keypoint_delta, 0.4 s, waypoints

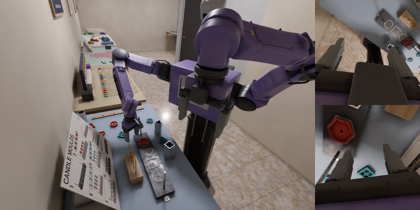R -129 628 672, 0 100 0, -62 0 -78, 63. L 118 249 324, 0 100 0, -75 0 66, 94. Base. Camera 718, 1 52 85, 100 -3 0

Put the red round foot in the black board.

R431517573503500504495499495 L500500501 B500500500
